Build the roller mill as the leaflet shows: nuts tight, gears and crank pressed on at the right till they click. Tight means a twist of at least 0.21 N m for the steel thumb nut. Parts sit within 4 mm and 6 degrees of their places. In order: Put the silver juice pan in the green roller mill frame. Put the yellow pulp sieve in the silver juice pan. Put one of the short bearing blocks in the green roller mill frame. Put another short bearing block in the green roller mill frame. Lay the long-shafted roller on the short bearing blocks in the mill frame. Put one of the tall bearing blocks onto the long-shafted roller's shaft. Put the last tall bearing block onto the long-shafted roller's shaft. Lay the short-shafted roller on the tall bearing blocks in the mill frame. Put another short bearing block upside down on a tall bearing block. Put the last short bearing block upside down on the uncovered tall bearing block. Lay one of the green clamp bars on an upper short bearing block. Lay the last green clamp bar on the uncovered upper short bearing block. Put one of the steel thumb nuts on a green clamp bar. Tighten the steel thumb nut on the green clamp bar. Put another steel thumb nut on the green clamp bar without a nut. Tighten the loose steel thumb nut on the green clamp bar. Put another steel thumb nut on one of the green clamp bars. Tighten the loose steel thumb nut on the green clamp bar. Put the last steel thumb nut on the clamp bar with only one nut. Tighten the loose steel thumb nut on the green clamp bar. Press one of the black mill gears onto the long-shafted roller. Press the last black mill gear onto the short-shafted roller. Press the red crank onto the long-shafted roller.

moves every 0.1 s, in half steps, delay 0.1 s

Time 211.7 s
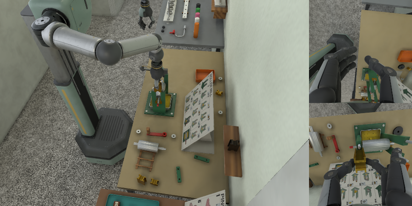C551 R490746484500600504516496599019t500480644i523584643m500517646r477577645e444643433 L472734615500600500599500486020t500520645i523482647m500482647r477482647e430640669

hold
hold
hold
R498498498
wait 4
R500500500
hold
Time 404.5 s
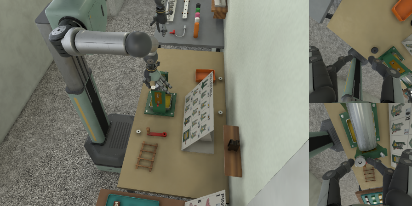C551 R483752485500600501594500466026t500477645i523600632m500521646r477602629e475632429 L497734595500600500551500414038t500529645i523400631m500473647r477397629e456640650

R498500498500510500500t500501499i500503497m500499500
R498500498500544500500t500507497i500502498m500492497r500498502
R498502498500582500500t500512496i500499501m500483494r500494505
R498502500500604500500t500516494i500496503m500478491
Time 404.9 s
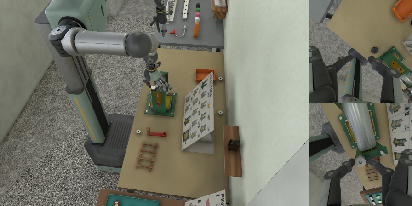C551 R483752485500600501584500445023t500479645i523599632m500520646r477602630e475635427 L497734595500600500551500414038t500529645i523400631m500473647r477397629e456640650

R498500500500608500500i500494505r500494505
R498500498500608500500t500515494i500493505r500494505e498518490
R498500498500608500500i500493505r500493505
R498502500500610500500r500493505
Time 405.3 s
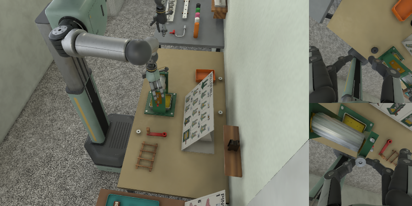C551 R483752485500600500517500402021t500480645i523592638m500518646r477594636e474640425 L497734595500600500551500414038t500529645i523400631m500473647r477397629e456639650

R498500500500608500500i500495503r500493504
R498500498500608500500m500479491r500493504
R498500498500608500500e496518488 Le500502500
R498500500500610500500i500497502r500494503
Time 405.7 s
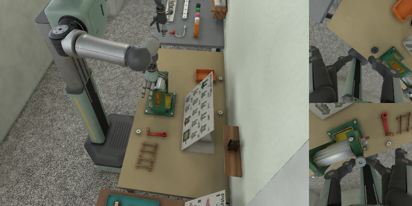C551 R483752485500600500440500420021t500480645i523586641m500519646r477586641e474645422 L497734595500600500551500414038t500529645i523400631m500473647r477397629e456639650

R498500500500608500500
R498500498500608500500i500497502r500496502
R498500498500606500500i500499500r500496502e495518491
R496500501500608500500 Le502500498
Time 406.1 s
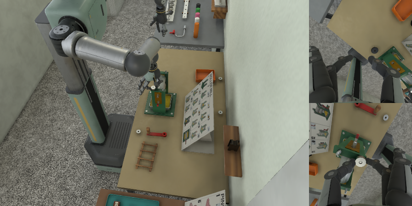C551 R483752485499600501401500490021t500480645i523584643m500519646r477581644e472650420 L497734595500600500551500414038t500529645i523400631m500473647r477397629e456639650

R496500501500608498500e497514494
R496500501500610500500i500498501e499496496
R498500500500608500500i500496502e502486502
R496500501500608500500
